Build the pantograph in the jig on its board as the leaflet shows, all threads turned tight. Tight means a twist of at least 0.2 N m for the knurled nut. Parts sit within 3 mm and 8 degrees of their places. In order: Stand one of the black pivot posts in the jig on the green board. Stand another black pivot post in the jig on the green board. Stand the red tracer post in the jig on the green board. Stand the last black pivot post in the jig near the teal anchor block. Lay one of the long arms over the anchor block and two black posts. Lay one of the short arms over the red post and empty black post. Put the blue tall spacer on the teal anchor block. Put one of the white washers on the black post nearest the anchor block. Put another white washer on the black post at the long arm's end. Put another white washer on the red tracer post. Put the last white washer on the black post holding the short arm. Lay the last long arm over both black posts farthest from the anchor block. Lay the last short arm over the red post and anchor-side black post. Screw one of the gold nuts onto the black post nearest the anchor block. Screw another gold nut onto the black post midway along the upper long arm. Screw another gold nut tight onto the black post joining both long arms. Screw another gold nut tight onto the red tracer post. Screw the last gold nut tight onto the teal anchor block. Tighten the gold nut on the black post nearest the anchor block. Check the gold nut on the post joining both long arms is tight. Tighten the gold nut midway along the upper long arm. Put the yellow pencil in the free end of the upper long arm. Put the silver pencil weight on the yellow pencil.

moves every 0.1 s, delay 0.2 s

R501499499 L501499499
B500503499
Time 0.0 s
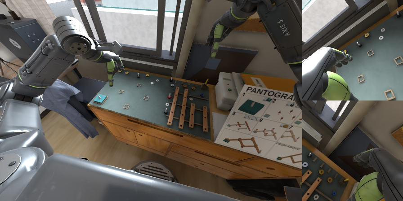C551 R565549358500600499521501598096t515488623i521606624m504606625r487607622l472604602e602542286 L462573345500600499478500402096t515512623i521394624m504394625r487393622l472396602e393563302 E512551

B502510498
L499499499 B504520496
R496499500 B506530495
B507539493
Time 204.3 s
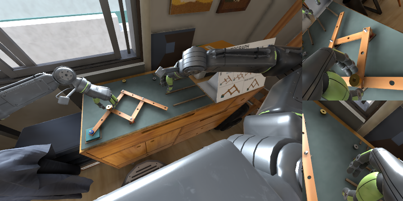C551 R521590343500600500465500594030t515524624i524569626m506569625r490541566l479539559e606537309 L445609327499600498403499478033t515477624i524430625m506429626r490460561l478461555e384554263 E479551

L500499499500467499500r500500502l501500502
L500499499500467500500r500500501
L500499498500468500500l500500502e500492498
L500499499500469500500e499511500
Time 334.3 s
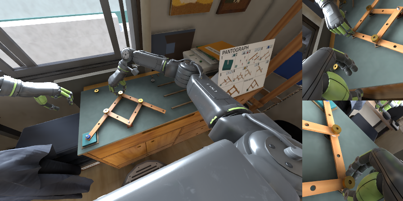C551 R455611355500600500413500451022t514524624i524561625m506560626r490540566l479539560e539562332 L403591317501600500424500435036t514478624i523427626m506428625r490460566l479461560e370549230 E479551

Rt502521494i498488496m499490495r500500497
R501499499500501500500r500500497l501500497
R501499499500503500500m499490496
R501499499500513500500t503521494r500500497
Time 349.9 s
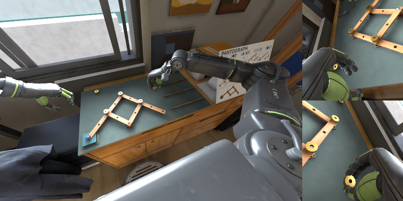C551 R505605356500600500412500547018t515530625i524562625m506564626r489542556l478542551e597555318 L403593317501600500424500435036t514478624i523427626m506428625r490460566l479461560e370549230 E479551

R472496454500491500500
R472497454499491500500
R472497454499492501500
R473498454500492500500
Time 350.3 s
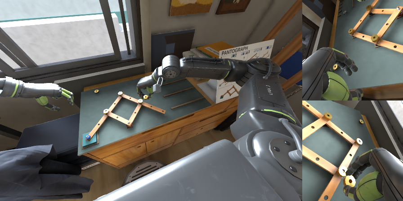C551 R493602336501600500406501534018t515530625i524562625m506564626r489542556l478542551e591554322 L403592317501600500424500435036t514478624i523427626m506428625r490460566l479461560e370549230 E479551

R473498455500491500500
R474498457500491501500
R480500466500494501500
R488502477499496500500
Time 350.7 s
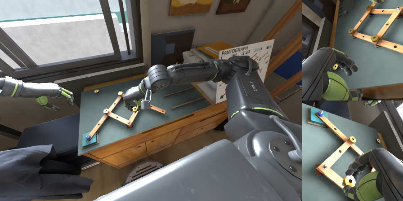C551 R480602317501600500402501522018t515530625i524562625m506564626r489542556l478542551e578555329 L403592317501600500424500435036t514478624i523427626m506428625r490460566l479461560e370549230 E479551

R495502489
hold
hold
R501499499
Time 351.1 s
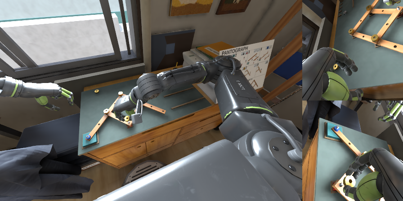C551 R474602306500600499401501515018t515530625i524562625m506564626r489542556l478542551e569556331 L403592317501600500424500435036t514478624i523427626m506428625r490460566l479461560e370549230 E479551

hold
R501500499
R501506500501500500500
R501513500e501505500
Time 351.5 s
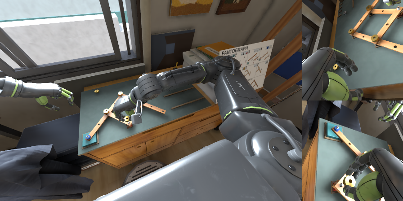C551 R474602306500600499401500515018t515530625i524562625m506564626r489542556l478542551e569556331 L403592317501600500424500435036t514478624i523427626m506428625r490460566l479461560e370549230 E479551

R501513499
R501510499
R501508500
R501507500
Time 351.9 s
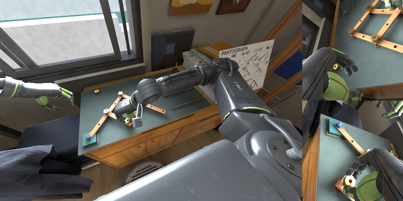C551 R474608306500600500401500515018t515530625i524562625m506564626r489542556l478542551e569558331 L403592317501600500424500435036t514478624i523427626m506428625r490460566l479461560e370549230 E479551

hold
R501500499
hold
hold
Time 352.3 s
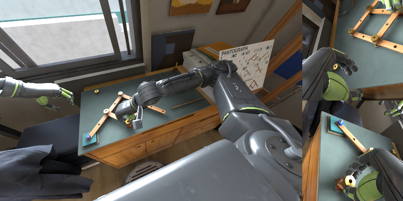C551 R474610306500600500401500515018t515530625i524562625m506564626r489542556l478542551e569560331 L403592317501600500424500435036t514478624i523427626m506428625r490460566l479461560e370549230 E479551

hold
hold
R502500499
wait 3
R501500500500505501500t502520493i498491497m500489495r500501500
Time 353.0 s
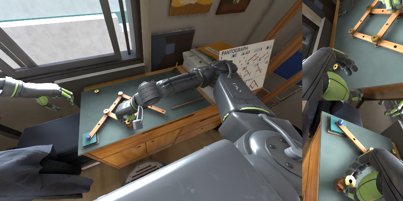C551 R474610306500600500401500515018t515530625i524562625m506564626r489542556l478542551e569560331 L403592317501600500424500435036t514478624i523427626m506428625r490460566l479461560e370549230 E479551

R501500500500511501500t502521493i498490497
R501500499500518500500
R501500499500524500500
R501500499500528500500
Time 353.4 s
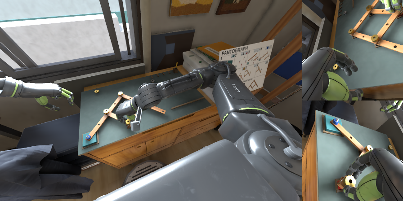C551 R474610306500600500404500526018t515530624i524562625m507564625r490543556l478542551e568561331 L403592317501600500424500435036t514478624i523427626m506428625r490460566l479461560e370549230 E479551

R501500499500529500500
R501500499500528500500e472506502
R501500499500528500500
R501500499500528500500
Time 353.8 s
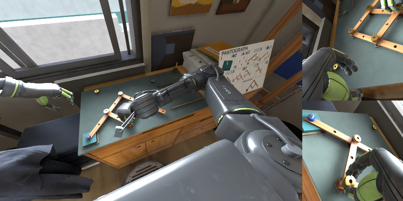C551 R474610306500600500422500563018t514530624i524562625m507564625r490543556l478542551e560565332 L403592317501600500424500435036t514478624i523427626m506428625r490460566l479461560e370549230 E479551

R501500499500529500500e465500499
R501500499500528499500e465485501
R501500499500526499500e466476500
R501500499500517499500
